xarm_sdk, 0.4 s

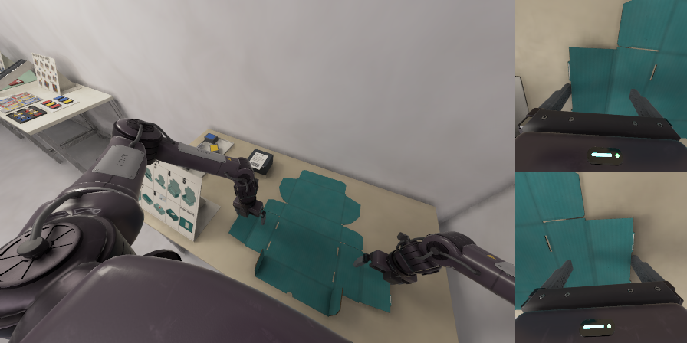R 426 -283 47, 0 6 -100, 0 -100 -6, 110. L 425 213 48, 0 -6 -100, 1 -100 6, 110. Base. Head 26 49. Camera 126 33 747, 59 29 -75, 43 -90 0
right.set_servo_cartesian([426.2, -283.3, 47.4, -176.6, 0.0, 0.0])
right.set_gripper_position(850)
left.set_servo_cartesian([424.7, 212.8, 48.2, 176.4, -0.2, 0.5])
left.set_gripper_position(850)
base.move(0.0, 0.0, 0.0)
head.move(25.7, 48.7)

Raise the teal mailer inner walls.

right.set_servo_cartesian([426.2, -260.1, 74.4, -175.7, -0.1, 0.2])
left.set_servo_cartesian([425.5, 189.8, 75.3, 175.5, -0.2, 0.4])
left.set_gripper_position(849)
base.move(0.0, -0.1, 0.0)
